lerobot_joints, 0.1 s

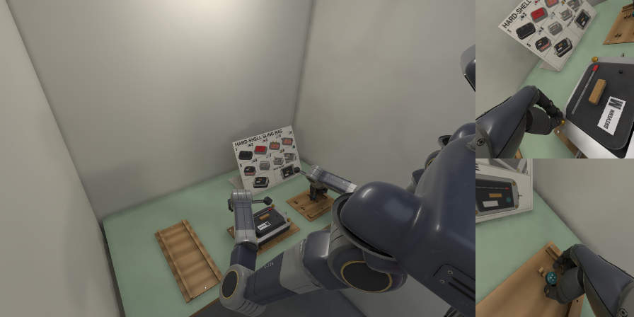R joints 27 29 -36 61 -21 -79 85, 535 -358 819, 0 0 -100, 26 -97 0, 23, tips 15 20 124, 15 73 125, 6 43 74, -10 41 66, -22 39 60. L joints 32 41 -70 73 37 -53 1, 572 90 880, 0 0 -100, -86 51 0, 0, tips 14 -41 124, 23 -48 125, 6 -50 125, -10 -41 60, -21 -40 54. Torso joints 687. Base. Camera 4 522 1623, 69 -49 -53, -57 -82 3
{"right_j1.pos": 26.9, "right_j2.pos": 28.5, "right_j3.pos": -36.2, "right_j4.pos": 60.7, "right_j5.pos": -20.8, "right_j6.pos": -79.2, "right_j7.pos": 85.0, "right_grip.pos": 24, "right_thumb_x.pos": 14.8, "right_thumb_y.pos": 20.5, "right_thumb_z.pos": 124.3, "right_index_x.pos": 14.8, "right_index_y.pos": 73.4, "right_index_z.pos": 125.4, "right_middle_x.pos": 6.5, "right_middle_y.pos": 43.3, "right_middle_z.pos": 74.1, "right_ring_x.pos": -10.0, "right_ring_y.pos": 40.6, "right_ring_z.pos": 65.9, "right_little_x.pos": -21.6, "right_little_y.pos": 39.3, "right_little_z.pos": 59.6, "left_j1.pos": 32.4, "left_j2.pos": 40.8, "left_j3.pos": -70.1, "left_j4.pos": 72.9, "left_j5.pos": 37.0, "left_j6.pos": -52.5, "left_j7.pos": 1.3, "left_grip.pos": 0, "left_thumb_x.pos": 14.5, "left_thumb_y.pos": -40.8, "left_thumb_z.pos": 124.3, "left_index_x.pos": 23.0, "left_index_y.pos": -48.1, "left_index_z.pos": 124.9, "left_middle_x.pos": 6.5, "left_middle_y.pos": -49.6, "left_middle_z.pos": 125.0, "left_ring_x.pos": -9.8, "left_ring_y.pos": -41.3, "left_ring_z.pos": 60.0, "left_little_x.pos": -21.4, "left_little_y.pos": -40.4, "left_little_z.pos": 54.4, "t1.pos": 686.5, "forward.pos": 0.0, "left.pos": 0.0, "turn_left.pos": 0.0}

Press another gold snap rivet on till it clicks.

{"right_j1.pos": 26.8, "right_j2.pos": 28.6, "right_j3.pos": -36.2, "right_j4.pos": 60.1, "right_j5.pos": -20.7, "right_j6.pos": -79.0, "right_j7.pos": 85.1, "right_grip.pos": 24, "right_thumb_x.pos": 15.3, "right_thumb_y.pos": 20.6, "right_thumb_z.pos": 124.4, "right_index_x.pos": 15.6, "right_index_y.pos": 73.3, "right_index_z.pos": 125.4, "right_middle_x.pos": 6.4, "right_middle_y.pos": 43.4, "right_middle_z.pos": 74.3, "right_ring_x.pos": -10.0, "right_ring_y.pos": 40.5, "right_ring_z.pos": 65.0, "right_little_x.pos": -21.2, "right_little_y.pos": 38.9, "right_little_z.pos": 59.3, "left_j1.pos": 32.4, "left_j2.pos": 40.5, "left_j3.pos": -70.1, "left_j4.pos": 72.6, "left_j5.pos": 36.8, "left_j6.pos": -51.9, "left_j7.pos": 1.1, "left_grip.pos": 0, "left_thumb_x.pos": 14.5, "left_thumb_y.pos": -44.8, "left_thumb_z.pos": 123.3, "left_index_x.pos": 23.2, "left_index_y.pos": -49.0, "left_index_z.pos": 124.9, "left_middle_x.pos": 5.5, "left_middle_y.pos": -48.6, "left_middle_z.pos": 125.0, "left_ring_x.pos": -9.9, "left_ring_y.pos": -41.3, "left_ring_z.pos": 61.1, "left_little_x.pos": -20.6, "left_little_y.pos": -40.4, "left_little_z.pos": 55.3, "t1.pos": 686.3, "forward.pos": 0.0, "left.pos": 0.0, "turn_left.pos": 0.0}
